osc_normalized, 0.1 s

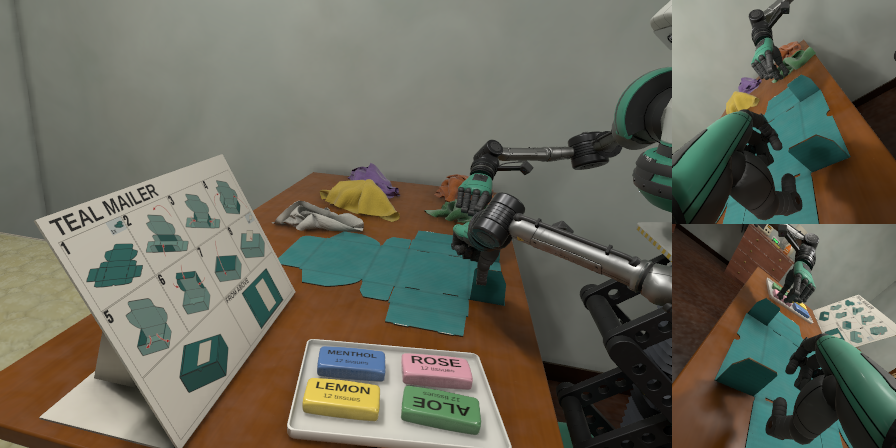R 411 -139 79, 6 31 -95, 15 94 32, 19, tips 17 23 106, 17 70 107, 6 43 74, -10 40 66, -21 39 60. L 412 142 78, 4 -31 -95, -13 94 -32, 19, tips 17 -23 107, 17 -70 108, 6 -44 74, -10 -40 66, -21 -39 60. Base. Camera 478 1004 434, 23 -92 -32, -96 -26 5

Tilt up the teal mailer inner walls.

[0.092, -0.140, -0.042, -0.046, 0.016, 0.000, 0.62, 0.000, 0.000, 0.000, 0.000, 0.000, 0.000, 0.000, 0.000, 0.000, 0.000, 0.000, 0.000, 0.000, 0.000, 0.000, 0.100, 0.137, -0.040, 0.049, 0.013, 0.001, 0.61, 0.000, 0.000, 0.000, 0.000, 0.000, 0.000, 0.000, 0.000, 0.000, 0.000, 0.000, 0.000, 0.000, 0.000, 0.000, 0.000, 0.000, 0.000]
